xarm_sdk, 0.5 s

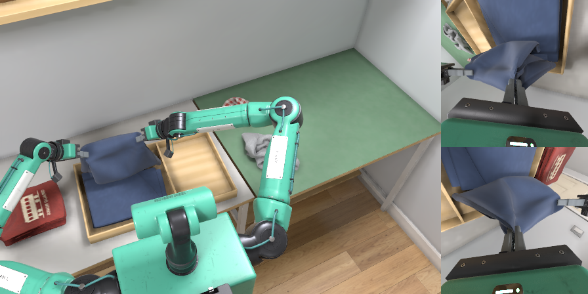R 660 -19 1012, 47 62 -63, -32 78 53, 3. L 657 192 1010, 31 -61 -73, 47 77 -44, 4. Base. Camera -374 92 2166, 59 -25 -76, -36 -93 3
right.set_servo_cartesian([660.2, -18.8, 1012.3, 139.7, 34.8, 176.7])
right.set_gripper_position(25)
left.set_servo_cartesian([656.6, 191.9, 1010.0, -149.0, 31.3, 165.9])
left.set_gripper_position(29)
base.move(0.0, 0.0, 0.0)

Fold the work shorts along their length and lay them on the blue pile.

right.set_servo_cartesian([628.2, -19.3, 995.3, 140.5, 34.2, 177.1])
right.set_gripper_position(10)
left.set_servo_cartesian([625.4, 192.5, 993.3, -149.0, 31.3, 165.7])
left.set_gripper_position(12)
base.move(-0.2, 0.0, 0.0)
